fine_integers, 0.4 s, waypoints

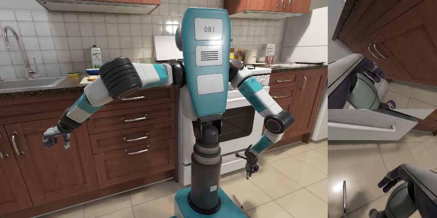R 40 -377 248, -21 21 -96, 54 -79 -29, 45, tips 15 16 122, 24 77 123, 7 75 123, -9 31 78, -19 32 71. L 150 701 678, 16 18 -97, -64 -73 -24, 50, tips 15 -15 122, 21 -80 123, 4 -80 123, -12 -81 119, -28 -82 106. Camera -666 467 1075, 89 -31 -32, -34 -94 -3
4009,-37686,24770,-27351,-8665,1988,4489,1505,1617,12222,2383,7697,12303,672,7516,12325,-896,3138,7838,-1857,3216,7055,15005,70064,67811,-27192,10336,-1277,4959,1486,-1509,12151,2132,-7984,12269,438,-7952,12303,-1230,-8062,11929,-2791,-8219,10631

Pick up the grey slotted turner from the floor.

4051,-37693,24760,-25795,-12789,2204,3995,1510,1888,12190,2381,7461,12308,665,7367,12278,-892,3119,7778,-1797,3237,7038,15093,70010,67863,-27179,10370,-1288,5098,1488,-1509,12135,2131,-8114,12267,442,-7931,12292,-1236,-8228,11939,-2822,-8147,10641
